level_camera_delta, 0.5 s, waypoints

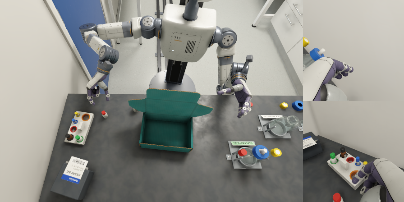R -238 723 378, 22 76 -61, -94 -1 -34, 35, tips 15 13 124, 15 81 126, 7 44 74, -10 40 66, -22 39 60. L 334 603 312, -82 -8 -57, -58 7 81, 96, tips 15 12 123, 21 -106 124, 4 -106 125, -13 -107 122, -28 -104 102. Base. Camera 1638, 1 89 46, 100 -1 0

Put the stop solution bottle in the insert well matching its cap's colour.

R503520480500500500493t500506500i500493500m500500500r500500499l500501500 L500500500
